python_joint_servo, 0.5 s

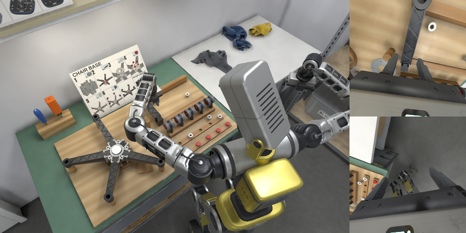R joints 126 89 -101 122 -76 111 -110, 300 -380 257, 0 0 -100, -57 -82 0, 110. L joints 90 40 -93 69 91 -87 47, 551 278 127, 0 0 -100, 32 -95 0, 50. Torso joints 374. Base. Camera -231 401 1124, 55 -18 -81, -31 -95 -1
right.servo_j([2.197, 1.557, -1.758, 2.130, -1.318, 1.935, -1.911])
right.gripper.move(0.110)
left.servo_j([1.574, 0.703, -1.622, 1.205, 1.594, -1.527, 0.823])
left.gripper.move(0.050)
torso.move(0.374)
base.move(0.000, 0.000, 0.000)

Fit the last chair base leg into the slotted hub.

left.servo_j([1.561, 0.696, -1.624, 1.201, 1.581, -1.511, 0.845])
